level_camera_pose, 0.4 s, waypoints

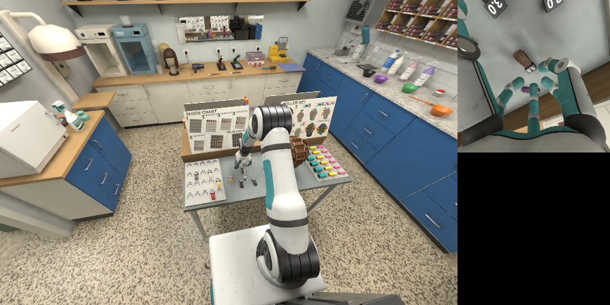R 93 850 646, -2 99 16, -10 -16 98, 93, tips 0 -119 127, 25 -8 146, 13 18 146, -13 18 147, -25 -8 147. Base. Head -11 48. Camera 906, 0 75 67, 100 0 0
R523712411498599516490484598093t500500500i500500500m500500500r500500500l500500500 B500500500 E500500

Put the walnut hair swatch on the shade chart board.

R525716414499599517490483598093i501500500
